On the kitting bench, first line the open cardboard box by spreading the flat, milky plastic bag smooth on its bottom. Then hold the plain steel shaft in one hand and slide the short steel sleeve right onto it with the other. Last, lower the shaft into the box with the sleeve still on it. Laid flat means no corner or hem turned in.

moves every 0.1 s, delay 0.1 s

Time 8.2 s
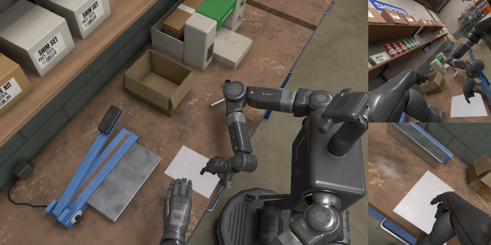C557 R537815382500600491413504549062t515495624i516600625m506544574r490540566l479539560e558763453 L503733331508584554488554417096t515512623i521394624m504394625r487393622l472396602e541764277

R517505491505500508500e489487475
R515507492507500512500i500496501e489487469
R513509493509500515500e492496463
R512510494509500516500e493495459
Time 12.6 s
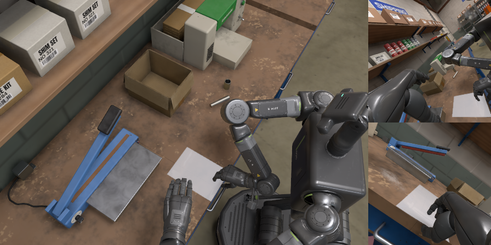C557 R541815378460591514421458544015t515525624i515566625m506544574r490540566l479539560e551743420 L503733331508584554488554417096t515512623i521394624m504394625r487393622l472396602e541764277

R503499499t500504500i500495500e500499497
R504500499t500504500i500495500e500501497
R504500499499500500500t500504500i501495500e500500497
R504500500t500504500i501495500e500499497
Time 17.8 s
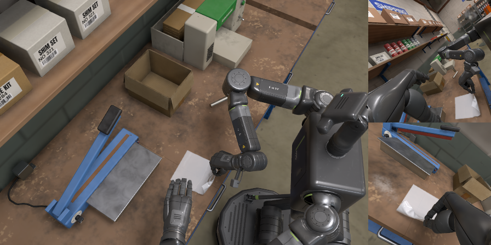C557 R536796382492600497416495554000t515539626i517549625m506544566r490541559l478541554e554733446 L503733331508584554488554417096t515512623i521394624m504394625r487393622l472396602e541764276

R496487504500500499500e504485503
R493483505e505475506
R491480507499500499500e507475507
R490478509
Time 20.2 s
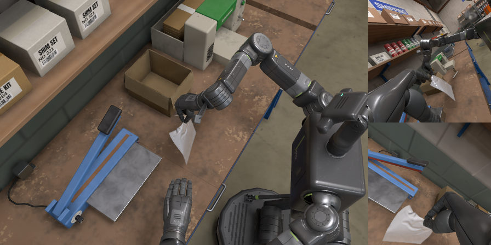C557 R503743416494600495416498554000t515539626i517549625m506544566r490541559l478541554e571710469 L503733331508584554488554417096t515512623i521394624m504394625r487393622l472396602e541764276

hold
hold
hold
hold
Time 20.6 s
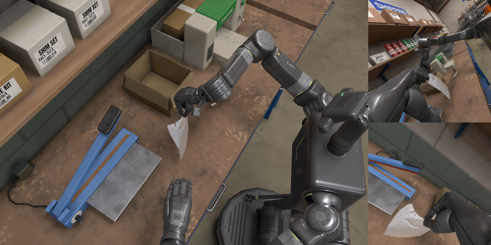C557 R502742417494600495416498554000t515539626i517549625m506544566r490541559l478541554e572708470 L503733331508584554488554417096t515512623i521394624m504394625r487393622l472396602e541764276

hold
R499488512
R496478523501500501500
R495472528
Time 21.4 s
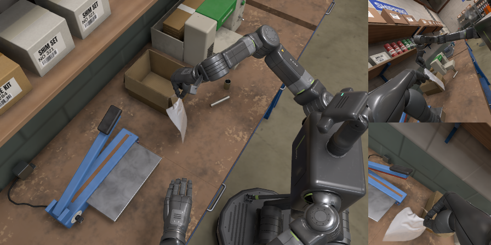C557 R498727432494600496416497554000t515539626i517549625m506544566r490541559l478541554e577705473 L503733331508584554488554417096t515512623i521394624m504394625r487393622l472396602e541764276

R494481529500501501500
R494485531
R493488533e507499506
R492493535e507500507
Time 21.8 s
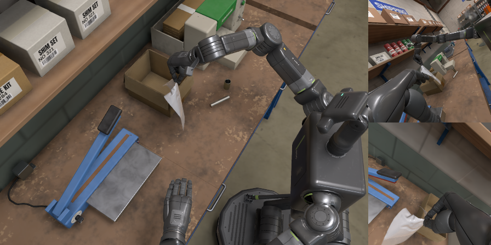C557 R495721444493600496416496555000t515539626i517549625m506544566r490541559l478541554e579705476 L503733331508584554488554417096t515512623i521394624m504394625r487393622l472396602e541764276

R492496535501500501500
R492498536
R492499537
R492499537500500501500
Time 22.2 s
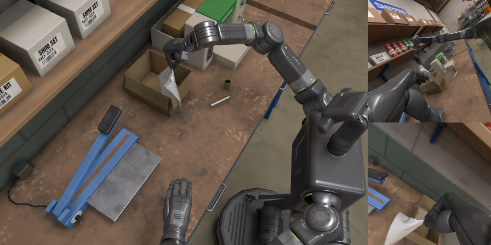C557 R491720459492600497416495555000t515539626i517549625m506544566r490541559l478541554e581706479 L503733331508584554488554417096t515512623i521394624m504394625r487393622l472396602e541764276

R492499536
R491499536501500501500
R491499537
R491499536501500501500
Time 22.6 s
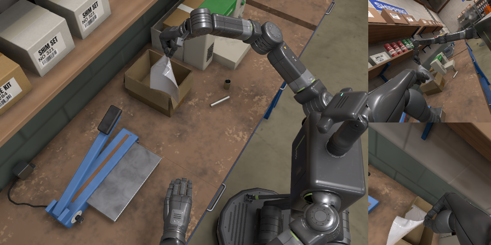C557 R487720474492600497416495554000t515539626i517549625m506544566r490541559l478541554e581709480 L503733331508584554488554417096t515512623i521394624m504394625r487393622l472396602e541764276

R492499536
R493499533e499500497
R494499529500500501500
R495498524
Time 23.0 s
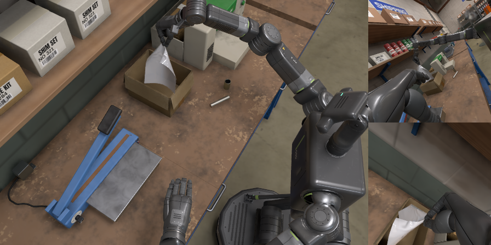C557 R484720488491600498416494554000t515539626i517549625m506544566r490541559l478541554e579709479 L503733331508584554488554417096t515512623i521394624m504394625r487393622l472396602e541764276

R496499519501500501500
R497499513
R499499509
R500499504
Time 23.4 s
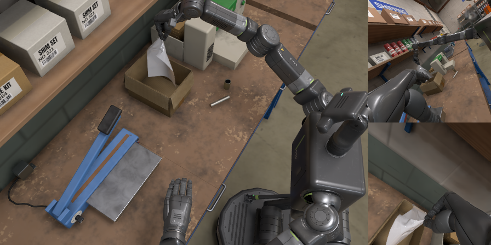C557 R482720494490600498416493554000t515539626i517549625m506544566r490541559l478541554e578709477 L503733331508584554488554417096t515512623i521394624m504394625r487393622l472396602e541764276

hold
hold
hold
hold
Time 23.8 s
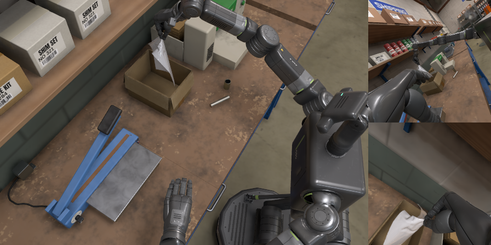C557 R482720494490600498416493554000t515539626i517549625m506544566r490541559l478541554e577709477 L503733331508584554488554417096t515512623i521394624m504394625r487393622l472396602e541764276

hold
hold
hold
hold
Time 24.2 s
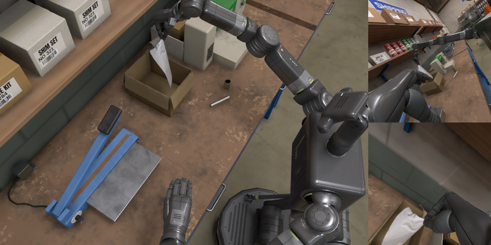C557 R482720495490600499416493554000t515539626i517549625m506544566r490541559l478541554e577709477 L503733331508584554488554417096t515512623i521394624m504394625r487393622l472396602e541764276

hold
hold
hold
hold
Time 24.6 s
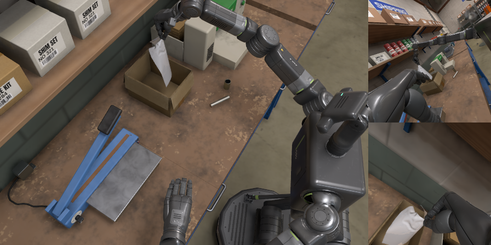C557 R482720494490600499416493554000t515539626i517549625m506544566r490541559l478541554e578709477 L503733331508584554488554417096t515512623i521394624m504394625r487393622l472396602e541764276

hold
hold
hold
hold
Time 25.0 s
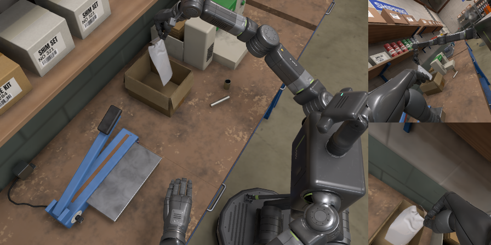C557 R482720495490600499416493554000t515539626i517549625m506544566r490541559l478541554e578709477 L503733331508584554488554417096t515512623i521394624m504394625r487393622l472396602e541764276

hold
hold
hold
hold
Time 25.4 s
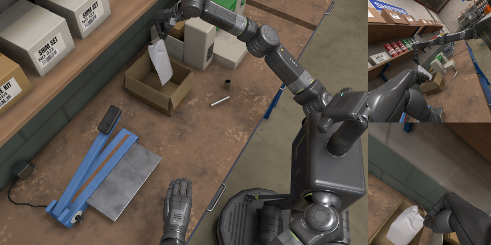C557 R482720494490600499416493554000t515539626i517549625m506544566r490541559l478541554e578709477 L503733331508584554488554417096t515512623i521394624m504394625r487393622l472396602e541764276

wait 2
R500502501500501501500
R498506502501501502500
R494513504502502502500
R491517506503503503500
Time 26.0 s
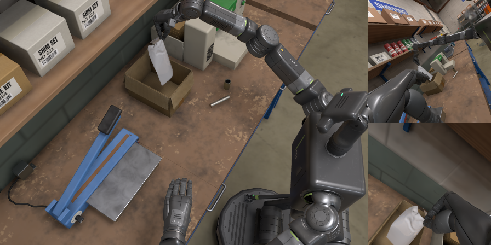C557 R481722495489599500417491555000t515539626i517549625m506544566r490541559l478541554e578711478 L503733331508584554488554417096t515512623i521394624m504394625r487393622l472396602e541764276

R488523508504504504500
R486526509504504505500
R485527508504504505500
R485527508505504505500
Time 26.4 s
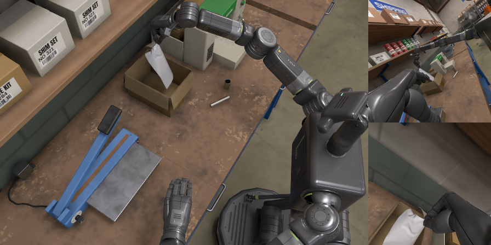C557 R475732498484598506421483559000t515539626i517549625m506544566r490541559l478541554e576717480 L503733331508584554488554417096t515512623i521394624m504394625r487393622l472396602e541764276

R486524509505504504500
R486522510504503504500
R485518509503502504500e492507493
R485516509503502504500e491506491
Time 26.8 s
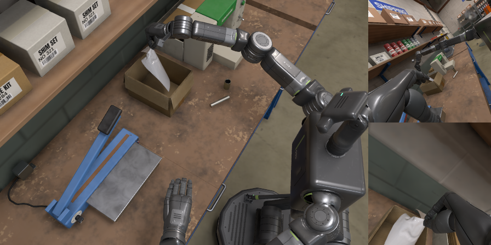C557 R468742503479597513425475561000t515539626i517549625m506544566r490541559l478541554e574722479 L503733331508584554488554417096t515512623i521394624m504394625r487393622l472396602e541764276

R486512509503502504500e489508490
R486512510503502504500
R486511510503501504500
R486512510503501504500
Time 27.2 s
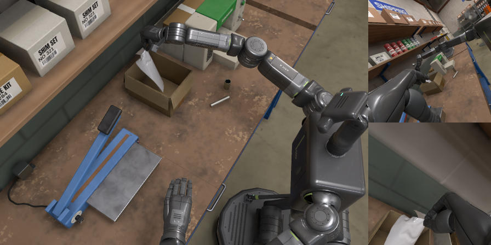C557 R461748507474595517428469562000t515539626i517549625m506544566r490541559l478541554e569725475 L503733331508584554488554417096t515512623i521394624m504394625r487393622l472396602e541764276

R487510509503501504500
R489509507503501503500
R493505505502501502500
R496503503501501502500
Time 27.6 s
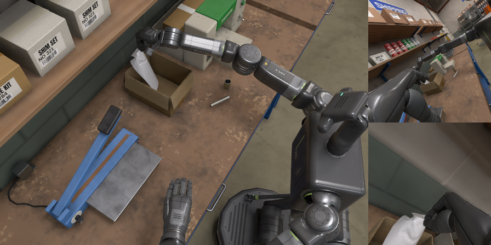C557 R456752510470593521430464562000t515539626i517549625m506544566r490541559l478541554e564729469 L503733331508584554488554417096t515512623i521394624m504394625r487393622l472396602e541764276

hold
hold
hold
hold
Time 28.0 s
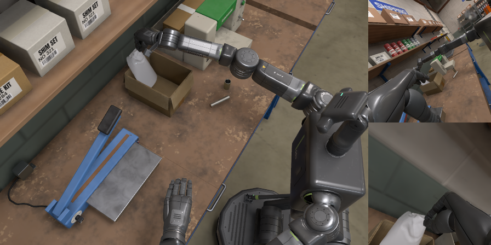C557 R454753511469593522431463562000t514539626i517549625m506544566r490541559l478541554e563729468 L503733331508584554488554417096t515512623i521394624m504394625r487393622l472396602e541764276

hold
hold
hold
hold
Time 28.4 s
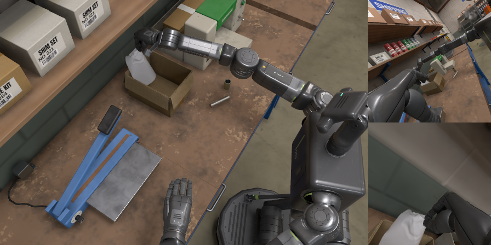C557 R454753511469593522431462562000t514539626i517549625m506544566r490541559l478541554e563729468 L503733331508584554488554417096t515512623i521394624m504394625r487393622l472396602e541764276

hold
hold
R501500500
R500501498
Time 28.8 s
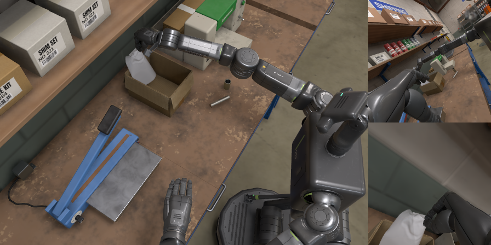C557 R454753511469593522431462562000t514539626i517549625m506544566r490541559l478541554e563729467 L503733331508584554488554417096t515512623i521394624m504394625r487393622l472396602e541764276

R499503496501500499500
R499504495502500499500
R499505493502499498500
R499506493
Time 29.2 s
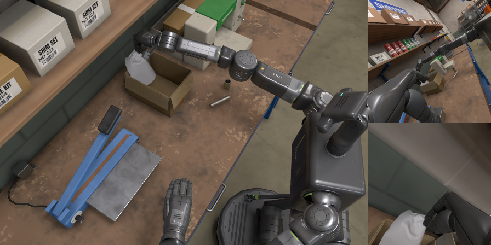C557 R453755509471593523430462561000t514539626i517549625m506544566r490541559l478541554e561730464 L503733331508584554488554417096t515512623i521394624m504394625r487393622l472396602e541764276

R500507494500500498500
R502508495500500498500
R506508496499500498500
R510508496498499498500
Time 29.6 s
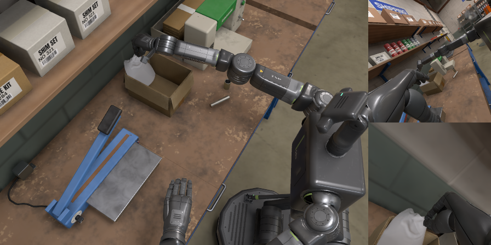C557 R453758507473594523429465561000t514539626i517549625m506544566r490541559l478541554e561731464 L503733331508584554488554417096t515512623i521394624m504394625r487393622l472396602e541764276

R514506495497499497500
R517504493497498496500
R519503491496498495500
R521502491496498495500
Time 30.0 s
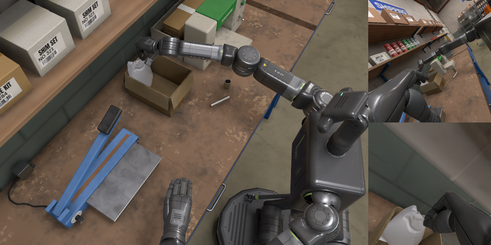C557 R459761504478596519426471560000t514539626i517549625m506544566r490541559l478541554e567731474 L503733331508584554488554417096t515512623i521394624m504394625r487393622l472396602e541764276

R521502490496498495500e514494517
R522502490496497495500
R521503490495497494500
R521503491495497494500
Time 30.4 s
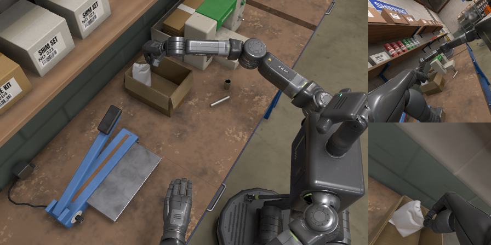C557 R468762499484598513422480559000t514539626i517549625m506544566r490541559l478541554e574729482 L503733331508584554488554417096t515512623i521394624m504394625r487393622l472396602e541764276

R520506491496497494500
R520507492496497495500
R519507491496497494500
R520508492496498494500
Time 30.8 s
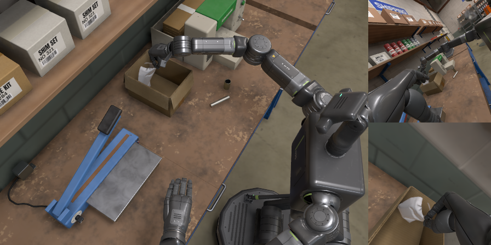C557 R476766495492599506418490557000t514539626i517549625m506544566r490541559l478541554e579729487 L503733331508584554488554417096t515512623i521394624m504394625r487393622l472396602e541764276

R519509492496498494500
R518510493495498494500
R517511493495498494500
R516513494496498494500
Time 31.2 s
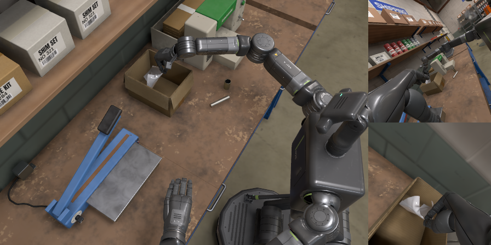C557 R483770492500600500416500555000t514539626i517549625m506544566r490541559l478541554e582731490 L503733331508584554488554417096t515512623i521394624m504394625r487393622l472396602e541764276

R514514494496499494500
R512515495496500494500
R511513496497500494500e499501500
R509511497498500495500
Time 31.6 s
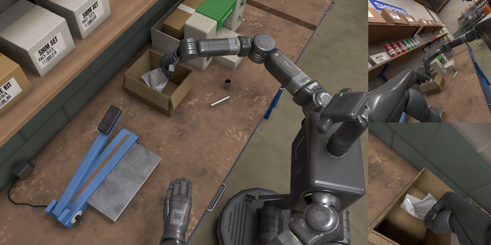C557 R488777490508600495416510554000t514539626i517549625m506544566r490541559l478541554e583733491 L503733331508584554488554417096t515512623i521394624m504394625r487393622l472396602e541764276

R507507497498500497500
R506506498498500498500
R503501499
R502500500
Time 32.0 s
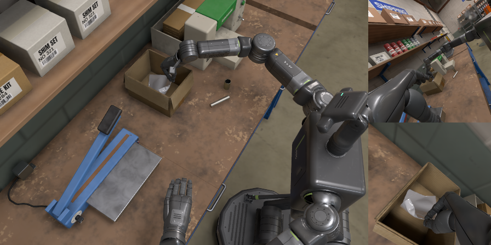C557 R490779489512599493417514553000t514539626i517549625m506544566r490541559l478541554e584733492 L503733331508584554488554417096t515512623i521394624m504394625r487393622l472396602e541764276

hold
hold
hold
hold
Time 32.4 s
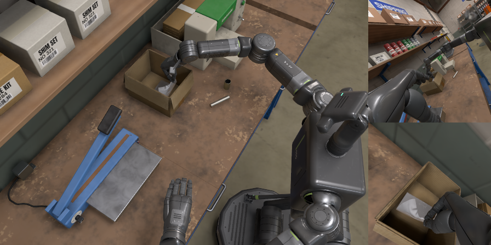C557 R490779489512599493417514553000t514539626i517549625m506544566r490541559l478541554e584733492 L503733331508584554488554417096t515512623i521394624m504394625r487393622l472396602e541764276

hold
hold
hold
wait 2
R502500499499500499500
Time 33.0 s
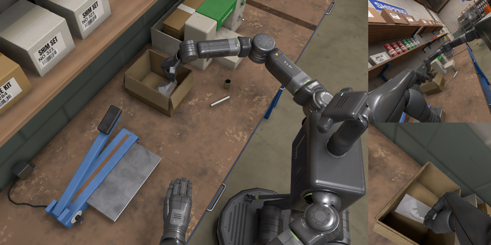C557 R490779489512599493417514553000t514539626i517549625m506544566r490541559l478541554e584733492 L503733331508584554488554417096t515512623i521394624m504394625r487393622l472396602e541764276

R503502498498501497500
R504506496497501494500
R505509495495501492500
R506512495494502490500
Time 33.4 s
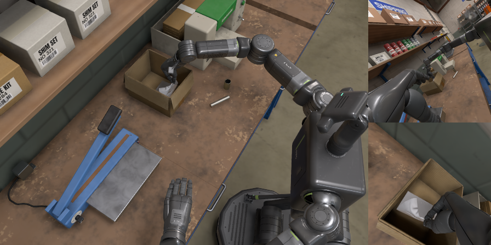C557 R492782487519597488418522553000t514539626i517549625m506544566r490541559l478541554e581734490 L503733331508584554488554417096t515512623i521394624m504394625r487393622l472396602e541764276

R506513495493502489500
R505515494492501489500
R505515496492501489500
R504515497493501490500
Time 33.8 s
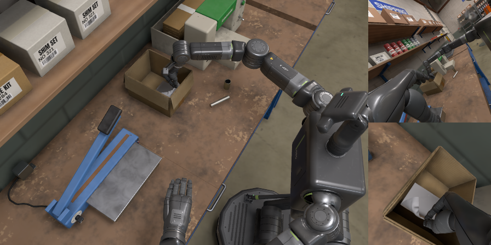C557 R494788485533591477425540552000t514539626i517549625m506544566r490541559l478541554e576737485 L503733331508584554488554417096t515512623i521394624m504394625r487393622l472396602e541764276

R503514498494500491500
R503514499495500492500
R502513500496500494500
R502512500498500497500
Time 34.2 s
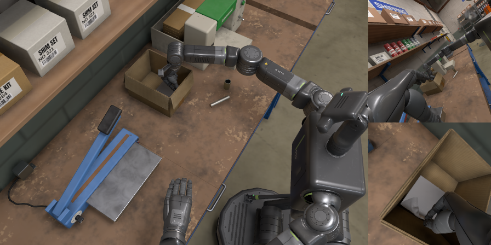C557 R495794484543585470430553548000t514539626i517549625m506544566r490541559l478541554e570740479 L503733331508584554488554417096t515512623i521394624m504394625r487393622l472396602e541764276

R502511500499500498500
R502511500
R501511499499500499500
R501511500499500499500
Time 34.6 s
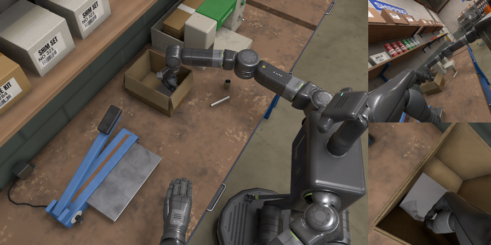C557 R495799484545583469431555548000t514539626i517549625m506544566r490541559l478541554e569743478 L503733331508584554488554417096t515512623i521394624m504394625r487393622l472396602e541764276

R501510500499500499500
R501509500499500499500
R502508500
R502505500500500499500
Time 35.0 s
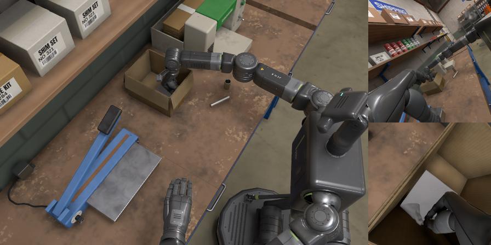C557 R495803484547582467432557547000t514539626i517549625m506544566r490541559l478541554e567745476 L503733331508584554488554417096t515512623i521394624m504394625r487393622l472396602e541764276

R502503501
R501501500
hold
hold
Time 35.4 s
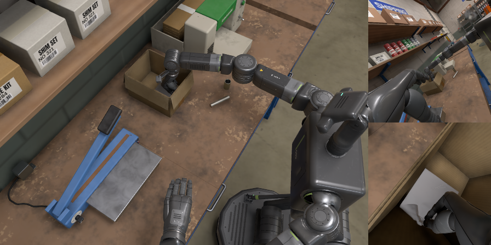C557 R495804484547582468433557547000t514539626i517549625m506544566r490541559l478541554e567746475 L503733331508584554488554417096t515512623i521394624m504394625r487393622l472396602e541764276

hold
hold
R501496500
R501494500
R501490500
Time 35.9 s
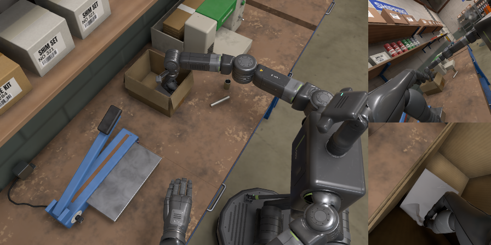C557 R495804484547582468433557547000t514539626i517549625m506544566r490541559l478541554e566745475 L503733331508584554488554417096t515512623i521394624m504394625r487393622l472396602e541764276

R501488500
R501488501
R501491501
R500493500t501506498i500497499m500500502r500500501l501499501
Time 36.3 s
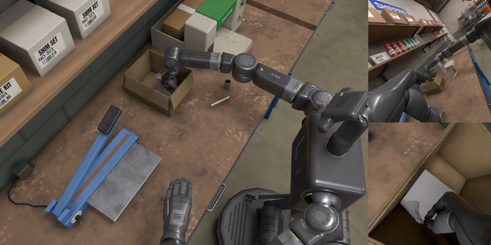C557 R495800484547582468433557547000t514539626i517549625m506544566r490541559l478541554e566743475 L503733331508584554488554417096t515512623i521394624m504394625r487393622l472396602e541764276

R500496500t501499498i499505500m500500505r500498503l500500502
Rt501494499i498512501m500500506r500497504l500499505
R501498501t501493499i498514501m500500506r500498504
R501497501i499511499r500500502l501499503
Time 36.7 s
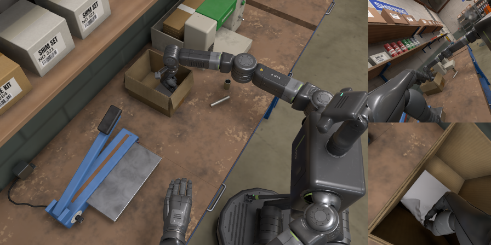C557 R495799484547582468433557547000t515536624i516555626m506544571r490539563l478540557e566743474 L503733331508584554488554417096t515512623i521394624m504394625r487393622l472396602e541764276

R501495500500500501500t500497500i499504499r500501501l500500501
R501490500501500502500i500501500r500501501l500500501
R501484501502500504500e507489511
R500480502504500505500r500501502
